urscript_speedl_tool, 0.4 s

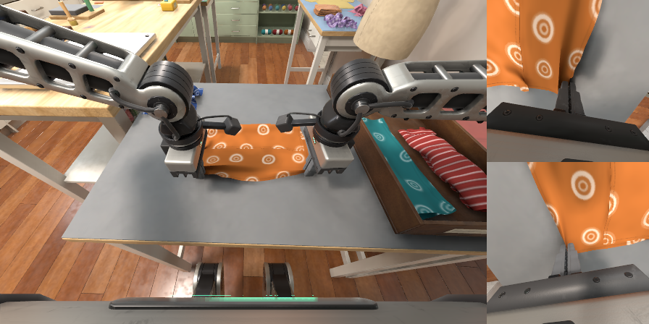R 156 339 235, 0 100 5, -4 -5 100, 2. L -102 338 227, 0 100 5, -4 5 -100, 2. Base. Head 0 53. Camera 352, 0 80 61, 100 0 0

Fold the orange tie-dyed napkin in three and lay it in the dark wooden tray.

speedl(in_tool([0.001, 0.002, -0.006, 0.00, 0.00, 0.00]), a=5) # right
rq_move(243) # right
speedl(in_tool([0.000, -0.002, -0.009, -0.01, 0.00, 0.00]), a=5) # left
rq_move(243) # left
set_base([0.000, 0.000, 0.000])
set_head([0.00, 0.00])
